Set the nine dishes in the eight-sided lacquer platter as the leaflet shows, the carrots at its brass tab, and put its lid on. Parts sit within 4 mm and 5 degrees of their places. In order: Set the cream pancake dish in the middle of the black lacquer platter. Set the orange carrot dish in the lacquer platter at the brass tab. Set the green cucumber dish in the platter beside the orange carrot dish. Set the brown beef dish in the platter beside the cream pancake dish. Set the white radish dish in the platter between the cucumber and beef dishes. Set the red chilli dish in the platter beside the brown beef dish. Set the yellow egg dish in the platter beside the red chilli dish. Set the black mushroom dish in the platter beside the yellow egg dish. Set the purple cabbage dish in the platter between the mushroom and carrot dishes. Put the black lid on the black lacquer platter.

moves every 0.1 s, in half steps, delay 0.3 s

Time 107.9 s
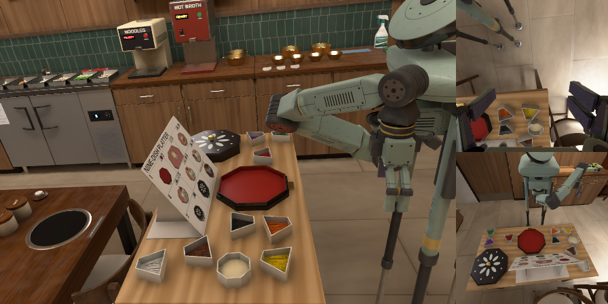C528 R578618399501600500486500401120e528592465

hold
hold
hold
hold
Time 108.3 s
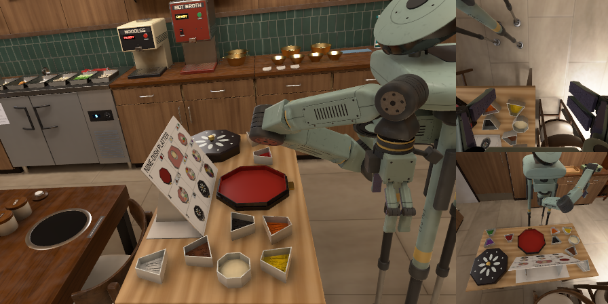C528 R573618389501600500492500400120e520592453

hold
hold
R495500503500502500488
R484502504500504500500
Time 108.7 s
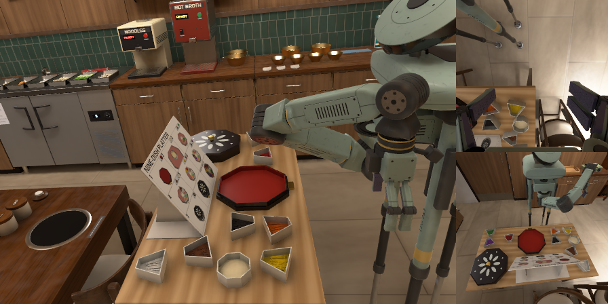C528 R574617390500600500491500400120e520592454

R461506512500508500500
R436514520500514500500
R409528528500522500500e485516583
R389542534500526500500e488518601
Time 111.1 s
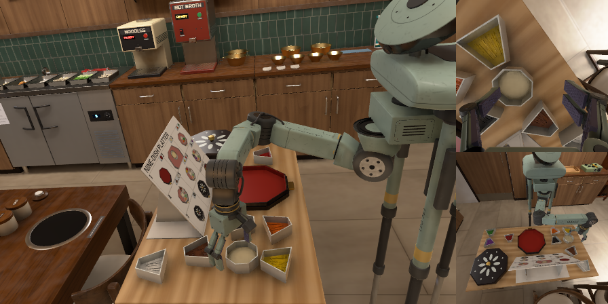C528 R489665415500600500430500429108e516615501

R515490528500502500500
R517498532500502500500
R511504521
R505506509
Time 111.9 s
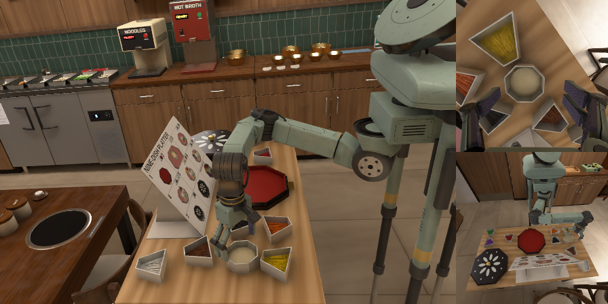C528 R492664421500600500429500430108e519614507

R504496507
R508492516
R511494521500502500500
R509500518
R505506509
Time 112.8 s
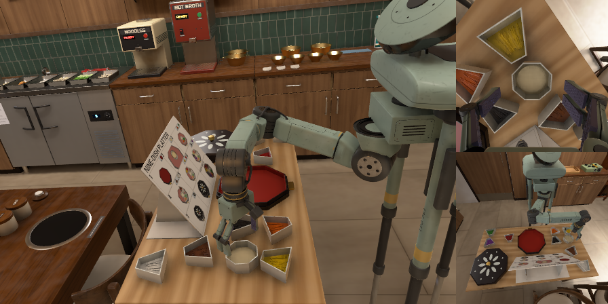C528 R494664425500600500428500431108e521614511

hold
hold
hold
R500508500
R500520500
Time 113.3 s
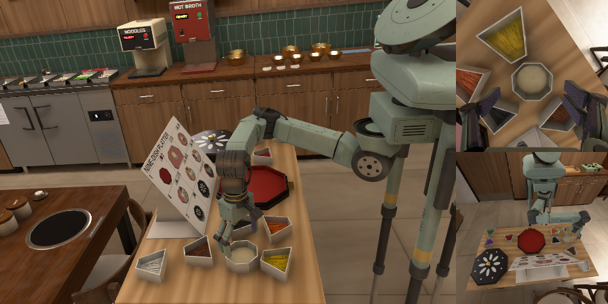C528 R494664425500600500428500431108e521615511

R500534500
R500544500500498500500
R500550500
R500548500
R500536500
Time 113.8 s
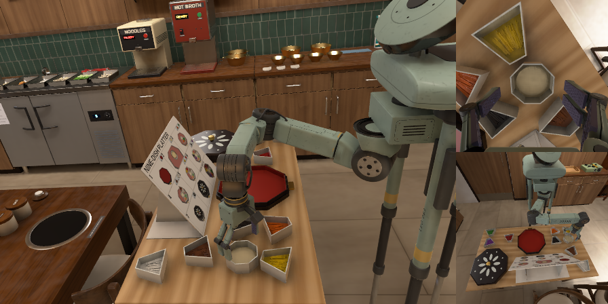C528 R494669425500600500428500430108e520618511

R500522500500500500470
R500512500
hold
R500502500
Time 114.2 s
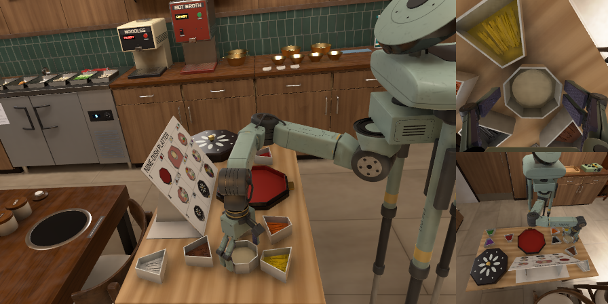C528 R494678425500600500429500430108e520621512

hold
hold
hold
hold
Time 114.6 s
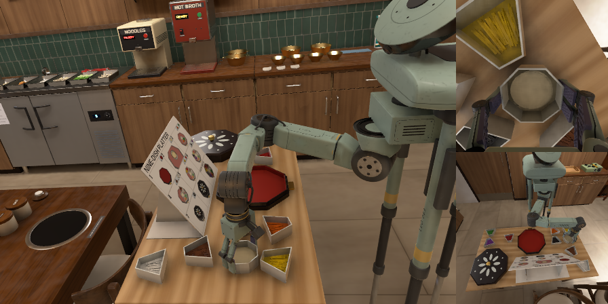C528 R494679425500600500429500430091e520622512

R500500500
R500492500
R500478500
R500450500
R501430502
R501434515
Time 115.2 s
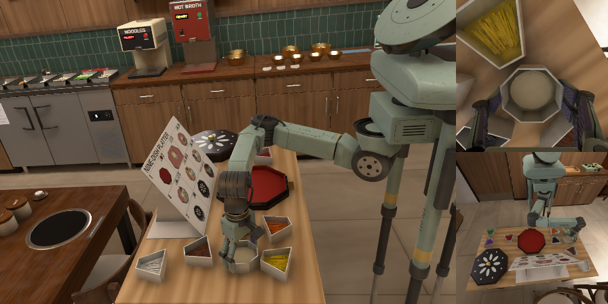C528 R494678425500600500429500430091e520621512

R504452534500502500500
R509472568
R513490597
R516498620500502500500
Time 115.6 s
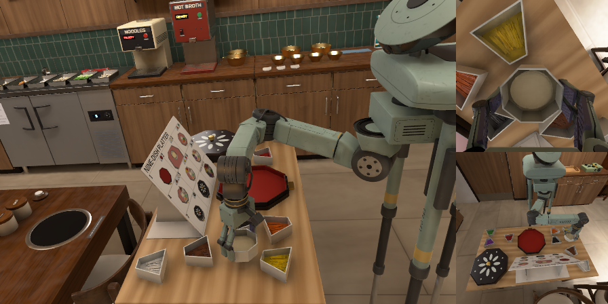C528 R495666427500600500429500430091e523615514

R519500630502504499500
R519498635e598496591
R518498637501502497500e607488582
R519498635501504497500e605498571
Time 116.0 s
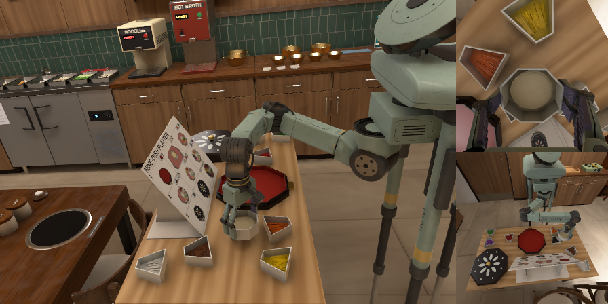C528 R497664448499600499427499431091e537617533

R520500636
R519500635e607506552
R517500636500502500500e615484541
R518500628502504499500
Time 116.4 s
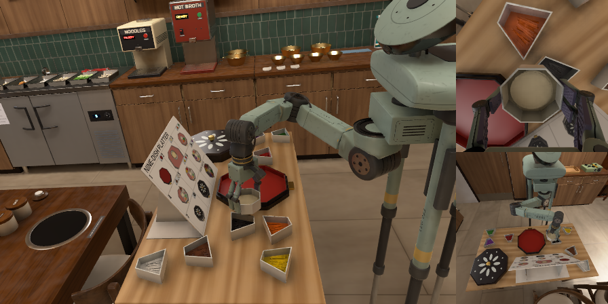C528 R501664477500600499426500433091e560617549

R516504620
R512518595502502499500
R509530568
R505530536
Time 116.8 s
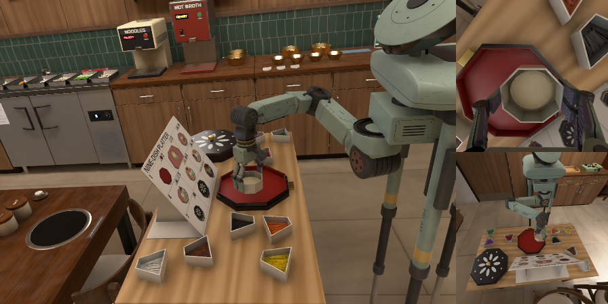C528 R505664505500600500425500434091e581617556

R502520512
hold
hold
hold
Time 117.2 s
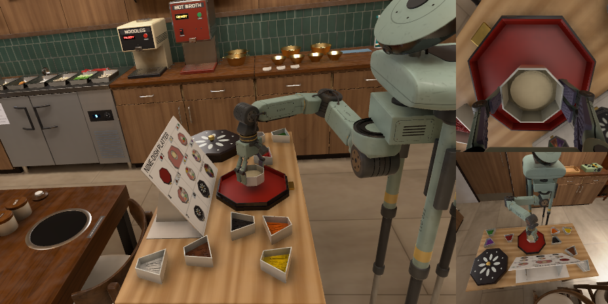C528 R507670517500600500424500435091e586621558

R496508502
R496518502
R496524500
R499524498
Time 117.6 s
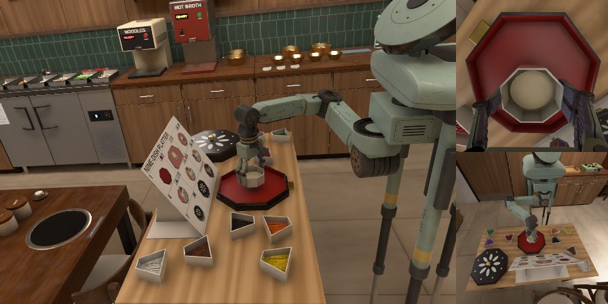C528 R507670517500600500424500435091e586621558

R500520500
R501514502
R500510500
R502506499
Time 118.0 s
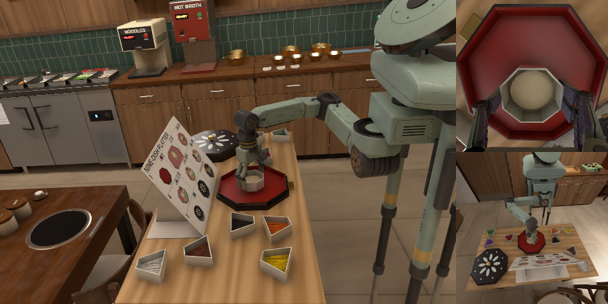C528 R506675517501600500424501435091e586623558

R500502500
R500502500500500500500
hold
hold
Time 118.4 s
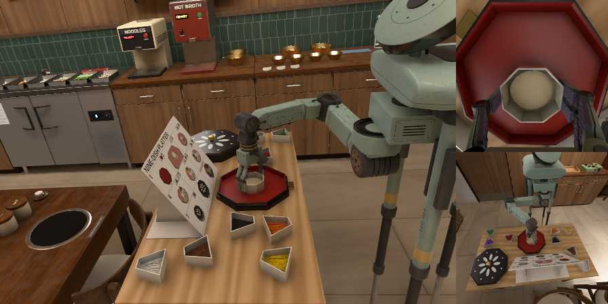C528 R506677518500600500424500435091e586625558

R500502500500500500511
R500500500
hold
hold
hold
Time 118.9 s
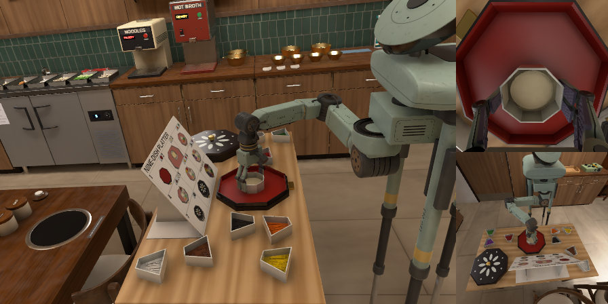C528 R506677518500600500424500435092e587625558

hold
hold
R500488500
R500474500
R500450496500502500500
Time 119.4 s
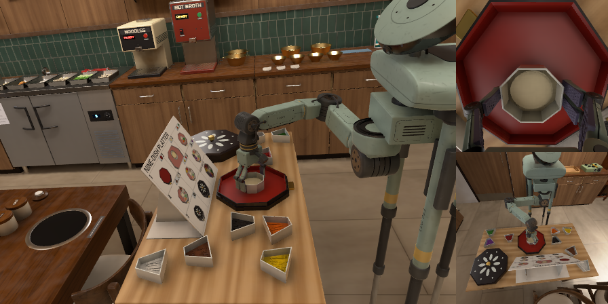C528 R506677518500600500424500435102e586625558

R501432488
R504440464500508500500
R508464434500516500460
R510486400500524500460
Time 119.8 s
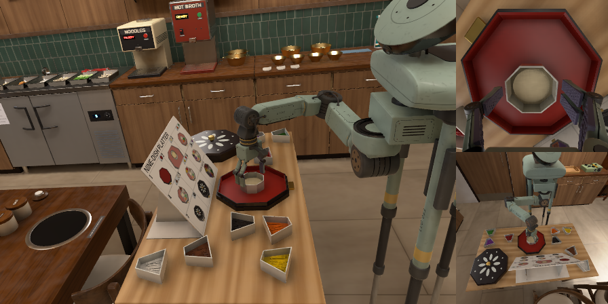C528 R506668516500600500424500435102e586620558

R514496373500530500460
R516500363499532498460
R516500360497532499460
R517502357498532501460
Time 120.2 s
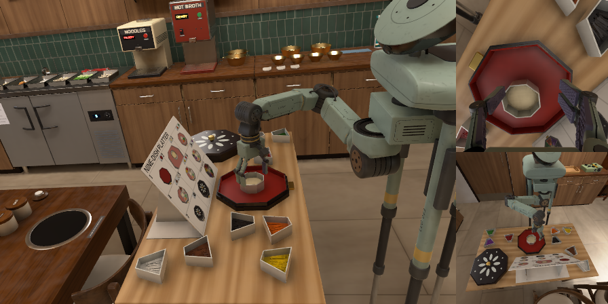C528 R509663497500600501414500449087e577613554

R517506357498532501460
R515512374498528501460e405490444
R510518400498524501500e417508451
R507516435497516499500
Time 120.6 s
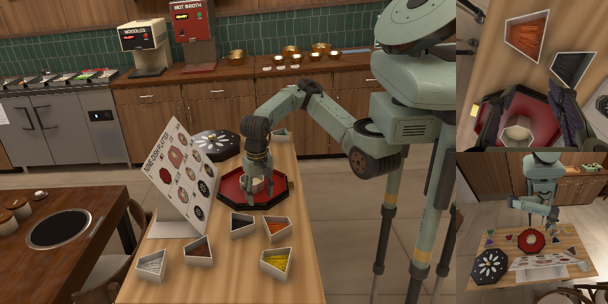C528 R512663467500600501405500470051e559603544

R504510464497508499500
hold
hold
hold
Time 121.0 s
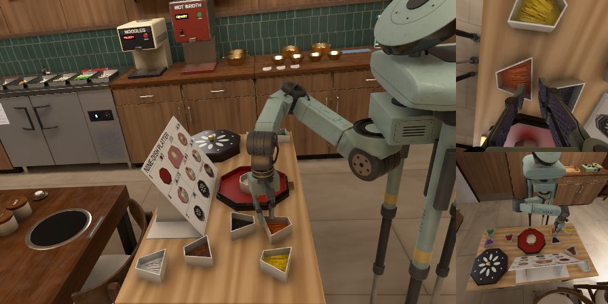C528 R514666452500600501402500482021e547604537

hold
R502510499
R502522499
R502532499
R502536499
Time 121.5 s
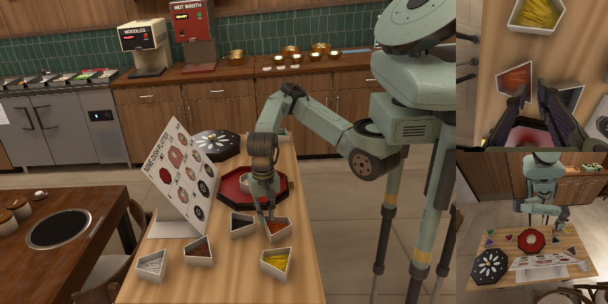C528 R514666452500600500402500482020e546604536

R502530499
R500520500500500500480
R500510500
R500504500
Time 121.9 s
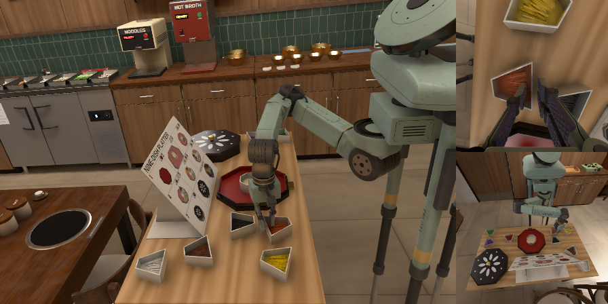C528 R515673452500600500402500482020e545607537

hold
hold
R498500501
hold
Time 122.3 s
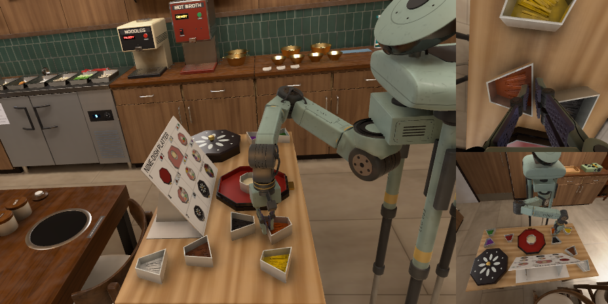C528 R515675451500600500402500482004e545607537

R500490500
R500476500
R500448500
R501426502500502500500
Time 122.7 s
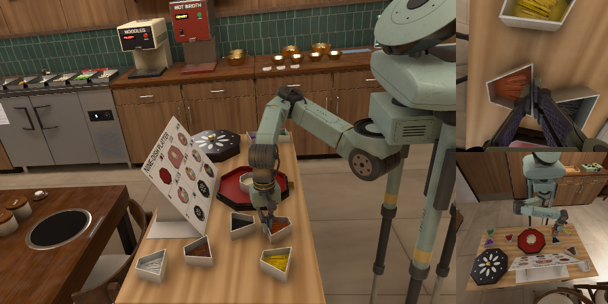C528 R515675452500600500402500482003e545607537

R502426508500512500500
R502442517500528500500e516492509
R505466536500552500500e526508523
R509488552500574500500e548498531
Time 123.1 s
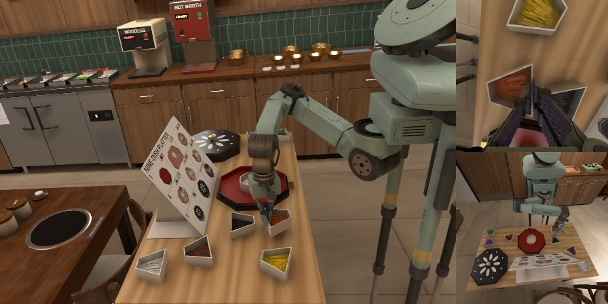C528 R515663452500600500401500483003e548602537

R514498565502592499500e567488537
R516498569502598499500e565506538
R515498571500606500500e576500537
R517500570500606500500e586484529
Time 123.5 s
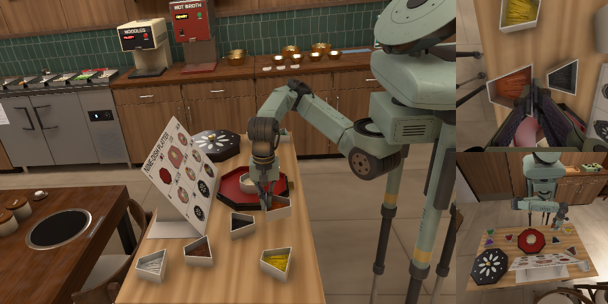C528 R516657460499600500403499526003e557601543

R521498570500606500500e578500529
R523500569500604500500e578508527
R525500568500604500500e585490516
R527500567500604500500e581504516
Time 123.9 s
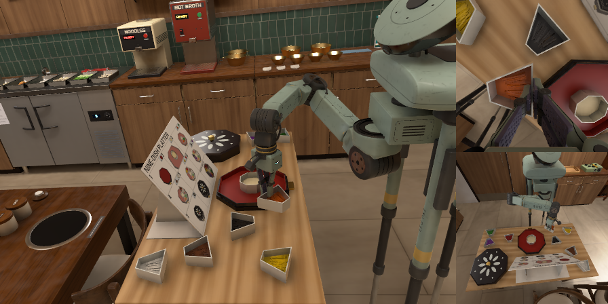C528 R520657475499600500449500586003e574601550

R528498566500604500500e579508512
R528500566500604500500e585492503
R530498566500604500500e584496501
R532498565500604500500e580508501
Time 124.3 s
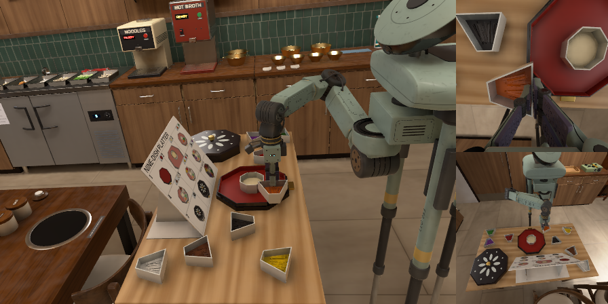C528 R524657488499600500513500599003e588602553

R535502565498604501500e584498492
R535506561500600500500e583480481
R532510551500586500500e564500489
R524514541500570500500e545524499
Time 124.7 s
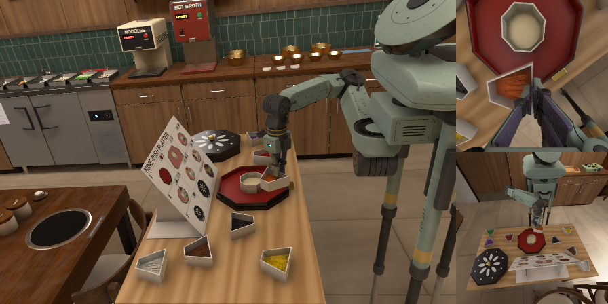C528 R532657504499600500584501554003e610602553

R514512527500544500500e528520501
R509508513500524500500
hold
hold
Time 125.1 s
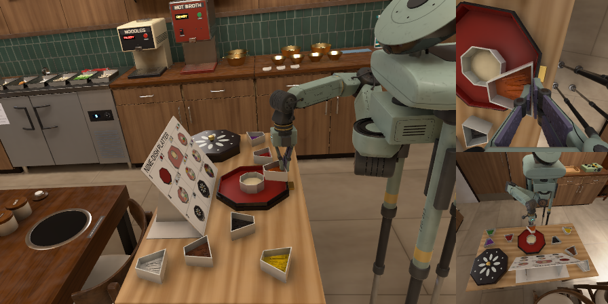C528 R537660514499600500600501499003e621604552

R500500500500500500500
hold
R500500500
R498508501
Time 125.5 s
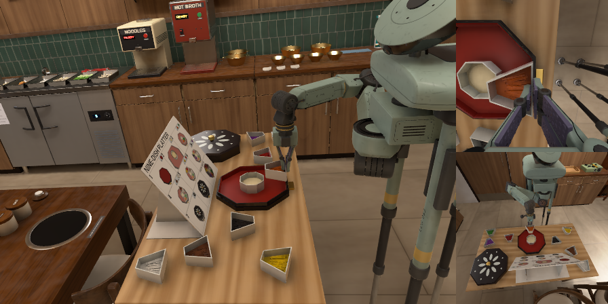C528 R538661515499600500600501492003e621604551

R498520501
R498526501
R496522500
R494520501
R496518500
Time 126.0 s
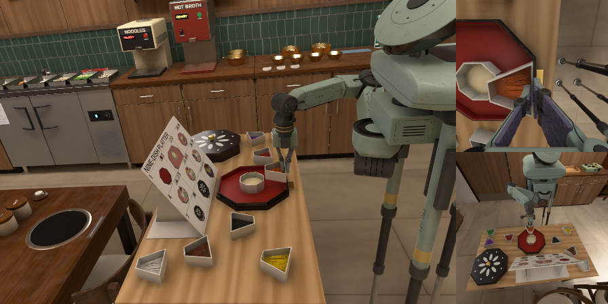C528 R538663515499600500600501492003e621605552

R497520499
R497520499
R497520499
R500518500
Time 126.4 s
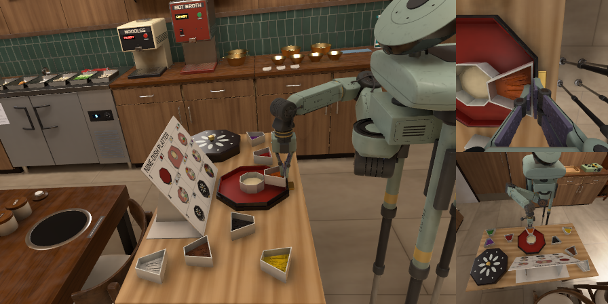C528 R537667515499600500600501492003e620606553

R500514500
R500508500
R500504500
hold
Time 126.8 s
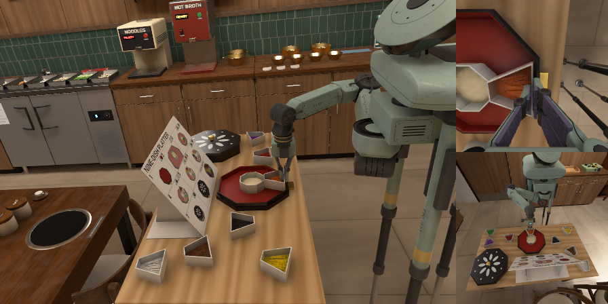C528 R537672515499600500600501492003e619608553

hold
hold
hold
R500500500500500500510
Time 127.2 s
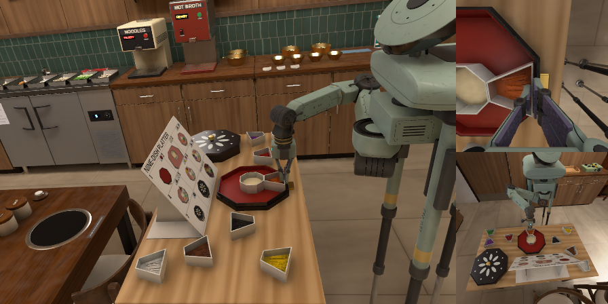C528 R537673515499600500600501492003e619608554

R500498500500500500508
hold
hold
hold
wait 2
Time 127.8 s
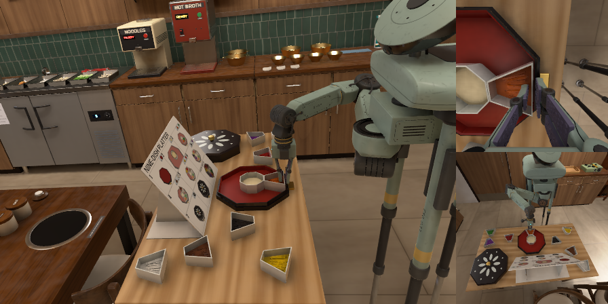C528 R537673515499600500600501492014e619608553

R500490500
R501476502
R501458506
R503450514
R507462539500498500500
R512482570500496500506
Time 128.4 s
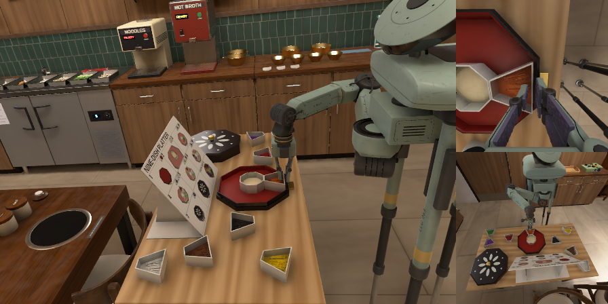C528 R537671515498600500600502492014e620607553

R517494600499496498500e544530497
R521498620499496498500e543534495
R525500632502494499500e537530494
R525502636502494499500
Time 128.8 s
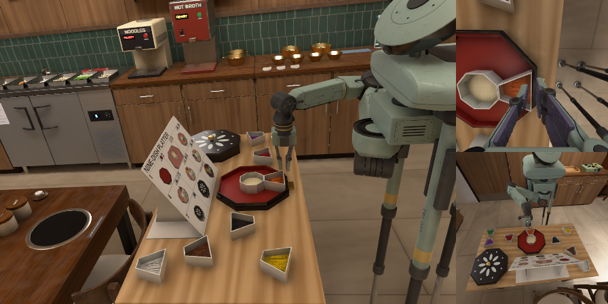C528 R538663523498600500600502494015e625606551

R524502635502494499500
R525502634502494499500
R526500638502494499500
R525500636502494499500
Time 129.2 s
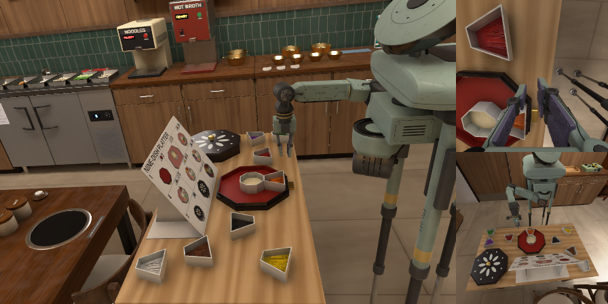C528 R543663553499600499600501498020e634614550

R521502634502494499500
R521502634504494500500
R524504635504494500500
R524506630504494498500
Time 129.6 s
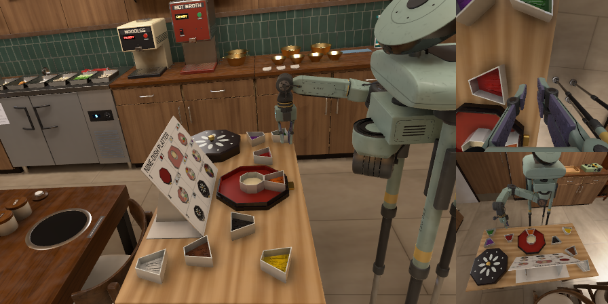C528 R548663582499600498600501503020e631616552

R519512612502494499500
R514516590
R509514556504498500500
R502508530
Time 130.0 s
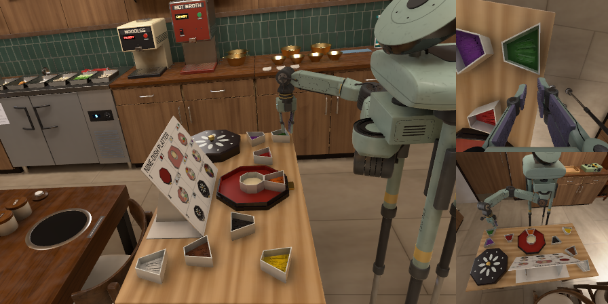C528 R553664609500600498600500507020e622618555

R498504510
hold
hold
hold
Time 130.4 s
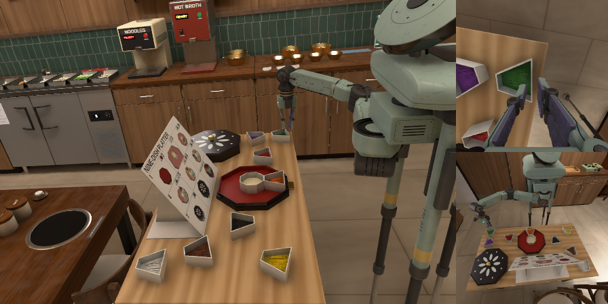C528 R555666620500600499600500508020e618619556

R499510503
R499520503
R499532503
R498536501
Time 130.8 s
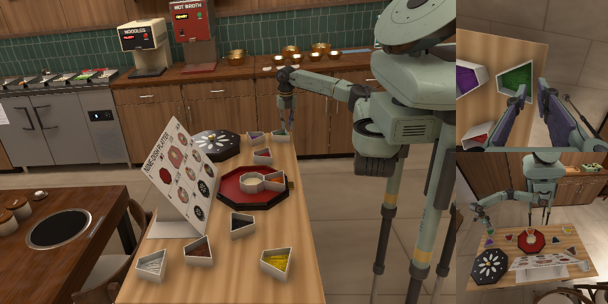C528 R555667620500600500600500508020e618619556

R500530500
R500520500500500500480
R500510500
R500506500
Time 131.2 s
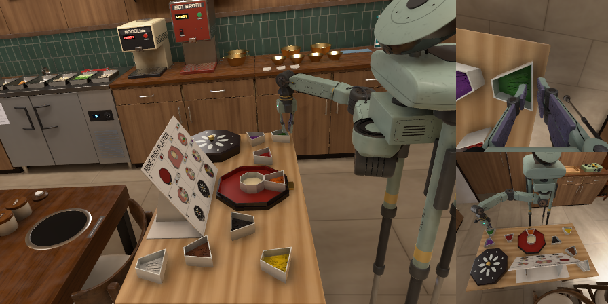C528 R555672620500600500600500508020e618622557

hold
hold
hold
R500498500
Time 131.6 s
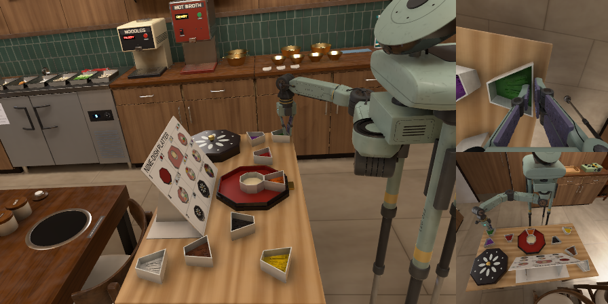C528 R555675620500600500600500508003e619623557

R500490500
R500476500
R499448498
R498426496
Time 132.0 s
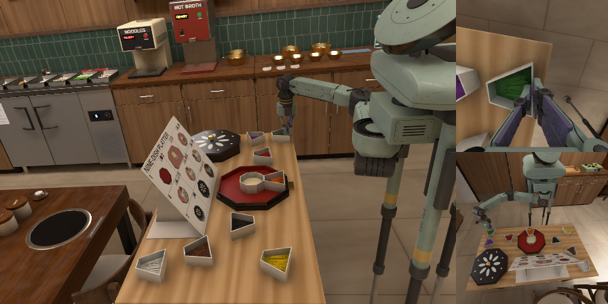C528 R555675620500600500600500508003e619623557

R494424485500496500500
R489438467500492500500
R480464436500486500500e525490491
R473484406498480501500
